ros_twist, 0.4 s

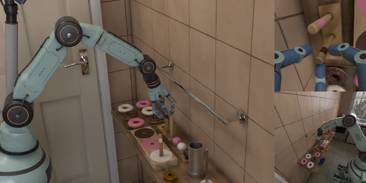R 578 33 125, 32 2 -95, -82 51 -26, 31, tips 0 -24 146, 20 11 146, -20 12 147. Base. Camera 233 -1442 903, 14 90 -40, 98 -18 -7

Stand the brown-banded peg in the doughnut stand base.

twist: {linear: {x: 0.001, y: 0.001, z: -0.011}, angular: {x: 0.01, y: 0.01, z: 0.00}}
gripper: {position: 0.026}
thumb: {thumb_x: 0.000, thumb_y: 0.013, thumb_z: 0.000}
index: {index_x: -0.010, index_y: -0.005, index_z: 0.000}
middle: {middle_x: 0.010, middle_y: -0.008, middle_z: 0.000}
cmd_vel: {linear: {x: 0.000, y: 0.000}, angular: {z: 0.000}}
